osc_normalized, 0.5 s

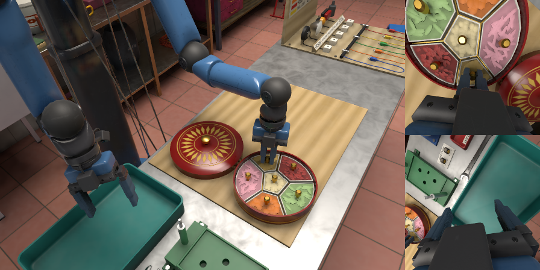R 463 -266 173, 34 -4 -94, -61 -77 -18, 94. L 597 156 60, 6 -11 -99, -89 -46 0, 15. Camera 903 -362 747, -53 47 -70, 72 69 -8

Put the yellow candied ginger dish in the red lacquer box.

[0.000, 0.000, 0.000, 0.000, 0.000, 0.000, -1.00, 0.001, 0.000, -0.005, 0.000, 0.000, 0.000, 0.32]
